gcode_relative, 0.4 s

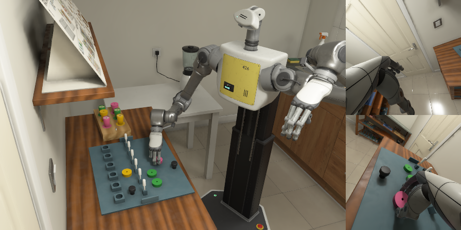R 480 -197 887, 0 0 -100, 76 65 0, 44, tips 14 20 134, 26 80 136, 7 80 135, -11 44 71. L 510 484 1426, 0 0 -100, -100 0 0, 104, tips 9 10 133, 25 -112 135, 7 -113 135, -11 -113 131. Base. Camera 1328 794 1901, -60 -63 -49, -73 68 2

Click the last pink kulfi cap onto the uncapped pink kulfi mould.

T1 G91 G1 X0.4 Y0.3 Z-0.5 A0.0 B0.0 C0.0 S25.9
T1 M100 (thumb) 3.9 35.6 -14.2
T1 M100 (index) -2.1 -18.3 -5.8
T1 M100 (middle) -1.0 -16.5 -6.8
T1 M100 (ring) 0.0 0.1 -4.9
